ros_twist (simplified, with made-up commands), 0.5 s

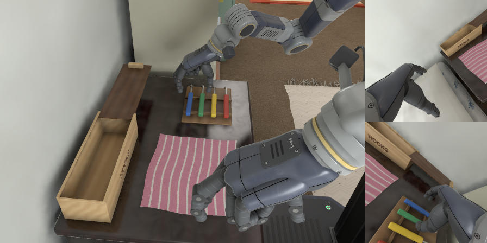R 485 -153 79, 0 0 -100, 100 0 0, 68, tips 15 5 124, 24 89 125, 6 89 125, -10 40 66, -21 39 60. L 383 409 283, -1 1 -100, -100 0 1, 96, tips 15 12 123, 24 -105 124, 6 -106 125, -10 -40 66, -21 -39 60. Base. Camera 443 651 626, 7 -76 -64, -100 -10 0

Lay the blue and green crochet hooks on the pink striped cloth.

right_twist: {linear: {x: -0.002, y: 0.000, z: -0.016}, angular: {x: 0.00, y: 0.00, z: 0.02}}
right_gripper: {position: 0.061}
right_thumb: {thumb_x: 0.000, thumb_y: 0.006, thumb_z: 0.000}
right_index: {index_x: 0.000, index_y: -0.003, index_z: 0.000}
right_middle: {middle_x: 0.000, middle_y: -0.010, middle_z: 0.000}
right_ring: {ring_x: 0.000, ring_y: 0.000, ring_z: 0.001}
right_little: {little_x: -0.001, little_y: -0.001, little_z: 0.001}
left_twist: {linear: {x: 0.000, y: 0.000, z: 0.000}, angular: {x: 0.00, y: 0.00, z: 0.00}}
left_gripper: {position: 0.096}
left_thumb: {thumb_x: 0.000, thumb_y: 0.000, thumb_z: 0.000}
left_index: {index_x: 0.000, index_y: 0.000, index_z: 0.000}
left_middle: {middle_x: 0.000, middle_y: 0.000, middle_z: 0.000}
left_ring: {ring_x: 0.000, ring_y: 0.000, ring_z: 0.000}
left_little: {little_x: 0.000, little_y: 0.000, little_z: 0.000}
cmd_vel: {linear: {x: 0.000, y: 0.000}, angular: {z: 0.000}}
